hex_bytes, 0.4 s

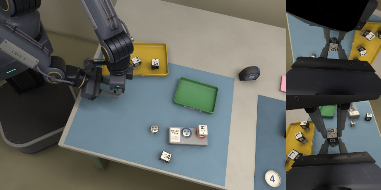R -53 788 392, 84 55 -3, -4 0 -100, 32. L -39 751 392, 0 100 -1, 4 1 100, 29. Camera 865, 5 90 43, 100 -6 0

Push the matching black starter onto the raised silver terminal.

800800800800800800FF17F28028BB800800800FFD
